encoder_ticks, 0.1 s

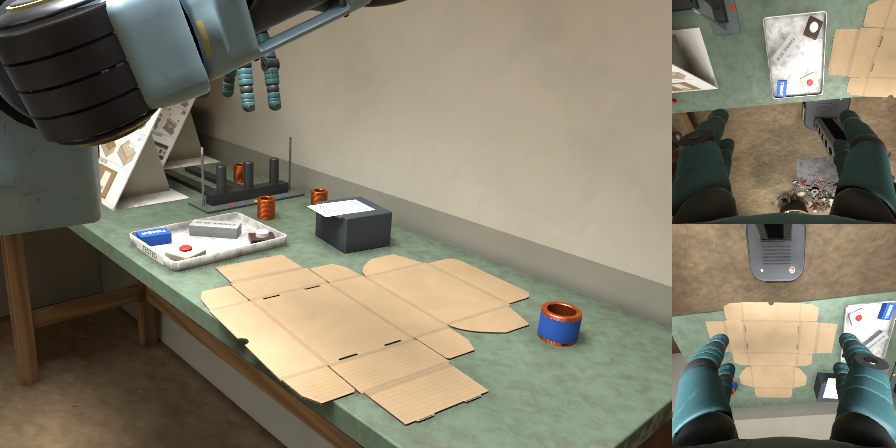R joints 111 8 -82 97 113 -98 2, 346 61 341, 0 -1 -100, 0 100 -1, 112, tips 19 -66 131, 19 66 131, -19 66 131, -19 -66 131. L joints 15 109 1 108 -67 99 -72, 373 437 335, 0 -1 -100, 0 -100 1, 112, tips 19 66 131, 19 -66 131, -19 -66 131, -19 66 131. Torso joints 759. Base. Camera -50 -714 454, 56 77 -32, 81 -58 4
3317,2140,1117,3154,3329,935,2073,112,19,-66,131,19,66,131,-19,66,131,-19,-66,131,2219,3293,2054,3279,1287,3171,1224,112,19,66,131,19,-66,131,-19,-66,131,-19,66,131,759,0,0,2048

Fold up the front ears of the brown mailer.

3317,2148,1119,3164,3330,936,2076,112,19,-66,131,19,66,131,-19,66,131,-19,-66,131,2221,3295,2056,3286,1289,3172,1230,112,19,66,131,19,-66,131,-19,-66,131,-19,66,131,759,3,3,2051
